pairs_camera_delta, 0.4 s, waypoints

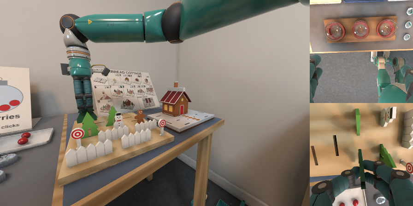R -226 14 338, 3 99 13, 55 9 -83, 0, tips 0 -7 145, 12 8 146, -12 9 146. L -416 -116 -78, 0 98 18, 83 -10 55, 126, tips 0 75 145, 12 -74 147, -12 -74 147. Base. Head -34 10. Camera 169, 0 -98 -18

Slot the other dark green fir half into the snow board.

R: position x=+34 y=-65 z=+9 rotation rx=-0.5 ry=-0.4 rz=-0.5 grip=+1 thumb thumb_x=+0 thumb_y=+27 thumb_z=-17 index index_x=+0 index_y=-21 index_z=-11 middle middle_x=+0 middle_y=-22 middle_z=-11 | L: position x=+0 y=+0 z=+0 | base forward=+0 left=+0 turn_left=+0.0 | head pan=-0.1 tilt=+0.1
